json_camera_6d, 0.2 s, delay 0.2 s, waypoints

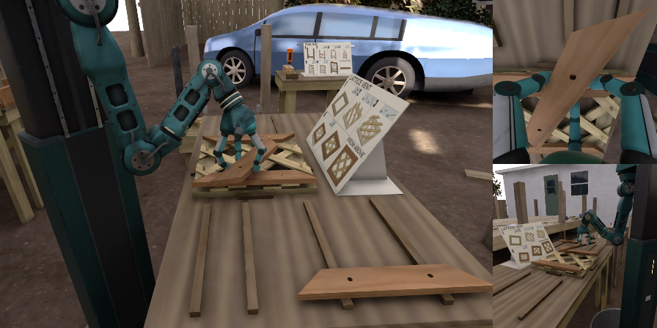R -20 -2 833, 1 90 44, -90 -18 41, 61, tips 0 -50 152, 28 16 148, -29 17 149. Base. Camera 1321, -1 -90 -45
{"arm": {"position": [-0.020, -0.002, 0.833], "rotation": [-0.446, 0.395, -0.803, -0.895, -0.183, 0.407], "gripper": 0.061, "thumb": [0.000, -0.050, 0.152], "index": [0.028, 0.016, 0.148], "middle": [-0.029, 0.017, 0.149]}, "base": [0.000, 0.000, 0.000]}

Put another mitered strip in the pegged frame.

{"arm": {"position": [-0.105, -0.034, 0.915], "rotation": [-0.099, 0.443, -0.891, -0.995, -0.034, 0.094], "gripper": 0.045, "thumb": [0.000, -0.027, 0.148], "index": [0.024, 0.002, 0.145], "middle": [-0.026, 0.003, 0.146]}, "base": [0.001, 0.000, 0.000]}
